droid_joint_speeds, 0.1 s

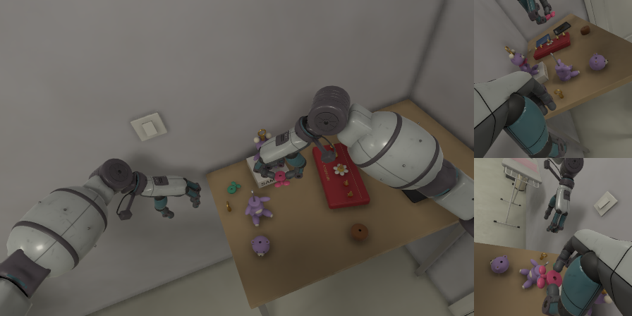R joints 82 2 -56 95 66 -86 -12, 595 284 206, 0 -1 -100, 2 100 -1, 14, tips 24 34 133, 26 80 135, 8 56 78. L joints 78 95 -71 99 126 -55 -67, 531 589 112, 0 0 -100, -57 82 0, 61, tips 21 -17 153, 30 -98 155, 6 -99 154. Torso joints 485. Base. Camera 128 224 872, 61 22 -76, 15 -98 -16

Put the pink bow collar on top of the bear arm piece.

[0.65, -0.34, -0.51, -0.86, 0.95, 0.27, -1.06, 1.00, 0.000, 0.000, 0.000, 0.000, 0.000, 0.000, 0.000, 0.000, 0.000, 0.86, 0.00, -0.75, 0.02, -0.11, -0.08, 0.08, 0.48, 0.000, 0.000, 0.000, 0.000, 0.000, 0.000, 0.000, 0.000, 0.000, -0.010, 0.000, 0.000, 0.00]
